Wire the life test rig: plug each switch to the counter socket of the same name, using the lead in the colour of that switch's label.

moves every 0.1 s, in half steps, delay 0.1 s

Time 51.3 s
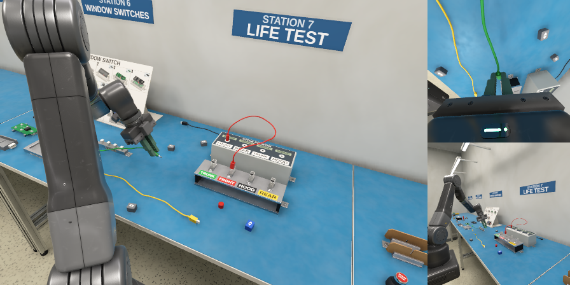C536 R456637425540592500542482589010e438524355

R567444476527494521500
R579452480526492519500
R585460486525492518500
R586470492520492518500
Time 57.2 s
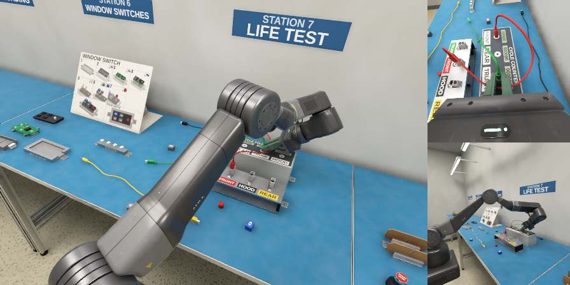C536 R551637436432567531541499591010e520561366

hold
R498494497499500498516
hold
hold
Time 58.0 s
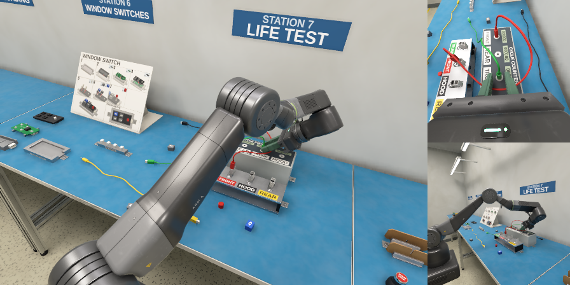C536 R551636436433567531542500591026e520560366

R513452490
R509424488500498500500
R492406491501494502500
R467404496499492503500
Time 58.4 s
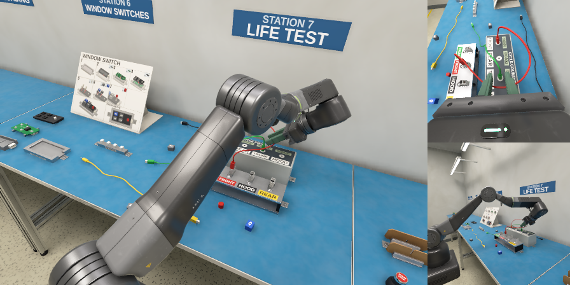C536 R553624434432567530540500591026e519558364

R444412501498492501500
R423432505500492500500
R407454505501492502500
R397476504501492502500
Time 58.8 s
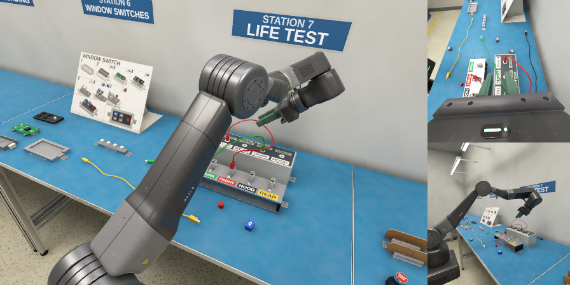C536 R540607435430567526535500594026e511548362

R393494504500492500500
R392504507500492500500
R394510506500492500500
R395514505500492500500
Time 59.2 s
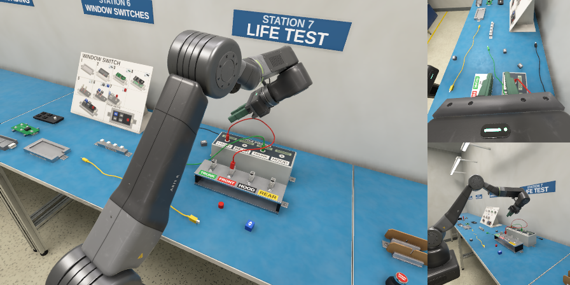C536 R516607436428566522529500596026e498537360

R395514505501492502500
R395516505499492503500
R395518505498492501500
R397522504500492500500
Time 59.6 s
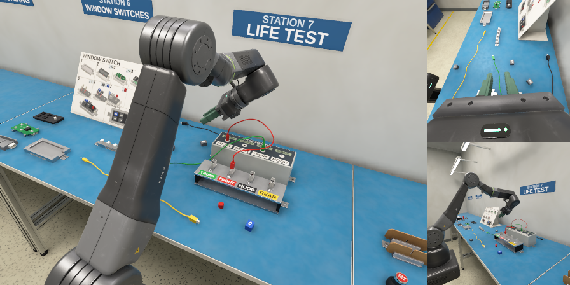C536 R493611438426566517523501597026e486532359

R399528503501492502500
R404540504501492502500
R410552506500492500500
R418562503500492500500
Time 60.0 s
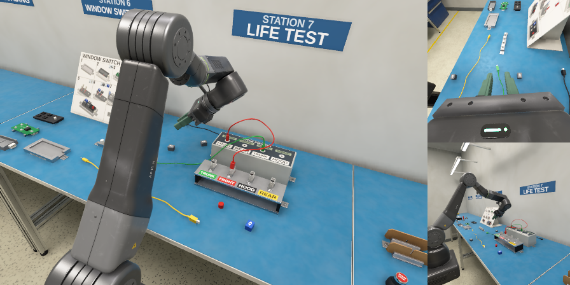C536 R471619439425565512517500599026e477530361

R426572501500492500500
R436580502501492502500
R443586502501492502500
R453584500500494500500
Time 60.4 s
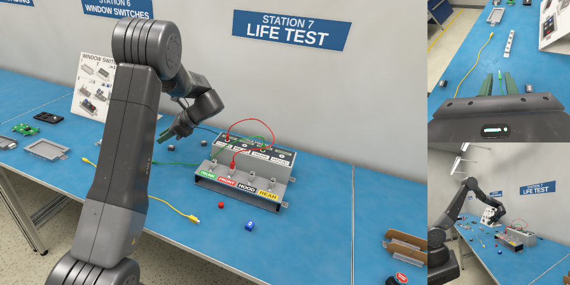C536 R455636440424565508511501599026e472534369

R462576500500494500500
R474554499
R490524499
hold
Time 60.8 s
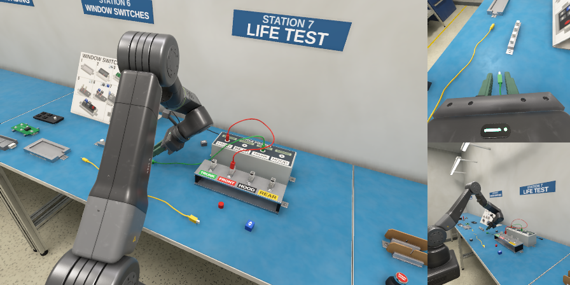C536 R448650441424564505507501600026e470542378

hold
hold
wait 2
R502496496
hold
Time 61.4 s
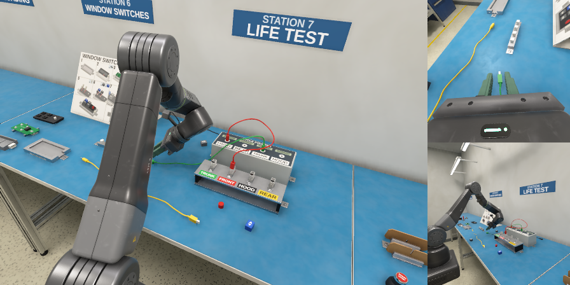C536 R448650440424565505507501600026e470542378

hold
hold
R521492496
R543486497
R553496498
